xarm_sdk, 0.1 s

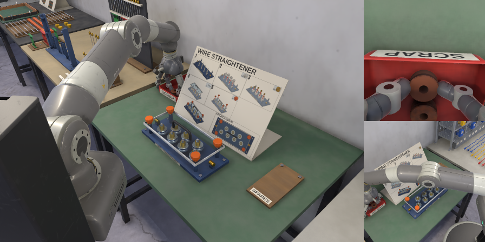R 828 -106 29, 5 -4 -100, 67 74 0, 31, tips 0 -29 175, 30 95 176, 0 25 178, -30 95 176. Base. Camera -335 -333 725, 79 14 -60, 14 -99 -4
arm.set_servo_cartesian([828.2, -105.6, 28.6, 180.0, 3.8, 138.0])
arm.set_gripper_position(176)
arm.move_thumb(0.0, -29.4, 175.5)
arm.move_index(30.3, 95.1, 176.0)
arm.move_middle(0.0, 25.4, 177.8)
arm.move_ring(-30.3, 94.8, 176.3)
base.move(0.0, 0.0, 0.0)

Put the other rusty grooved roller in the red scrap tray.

arm.set_servo_cartesian([828.2, -105.5, 28.6, 180.0, 3.8, 138.0])
arm.set_gripper_position(99)
arm.move_thumb(0.0, -28.4, 175.5)
arm.move_index(30.3, 95.2, 175.9)
arm.move_middle(0.0, 24.4, 177.8)
arm.move_ring(-30.3, 95.2, 175.8)
